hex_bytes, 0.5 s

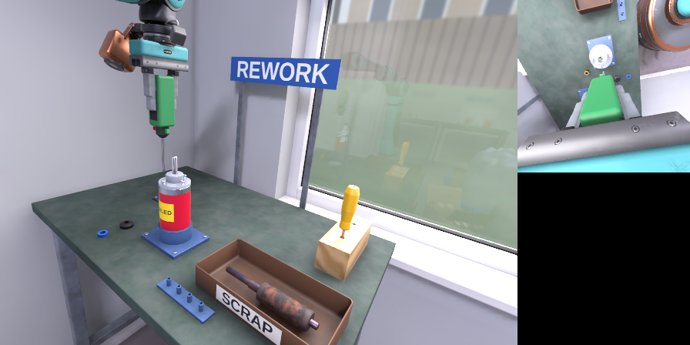R -209 62 594, 0 100 0, -58 0 -82, 42. Camera 1168, 3 32 95, 100 -9 0

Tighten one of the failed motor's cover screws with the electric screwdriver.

8348018A6800800800B5F
